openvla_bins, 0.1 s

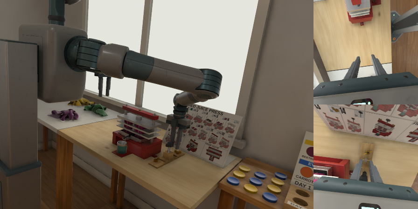R 99 229 1198, -12 97 22, 76 23 -60, 26. L -342 -64 1402, -11 97 22, -63 10 -77, 44. Base. Camera 542, 11 -97 -22

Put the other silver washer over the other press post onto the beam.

128 128 128 128 128 128 52 128 128 128 128 128 128 87 128 128 128
